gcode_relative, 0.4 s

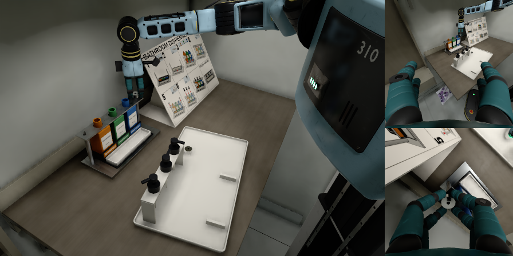R 493 -473 1014, 0 0 -100, -22 97 0, 8, tips 19 -13 131, 19 12 130, -19 12 130, -19 -12 130. L 326 283 1238, 37 -85 -37, -93 -37 -8, 112, tips 19 66 131, 19 -66 131, -19 -66 131, -19 66 131. Base. Camera 374 332 1506, -9 -77 -63, -100 7 5

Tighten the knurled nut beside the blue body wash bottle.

T1 G91 G1 X-0.4 Y-0.1 Z0.0 A0.1 B0.1 C7.7 S0.0
T1 M100 (thumb) 0.2 5.1 0.2
T1 M100 (index) 0.0 -3.5 0.5
T1 M100 (middle) 0.0 -3.1 0.7
T1 M100 (ring) 0.0 3.2 0.5
T2 G91 G1 X-0.4 Y-0.2 Z0.1
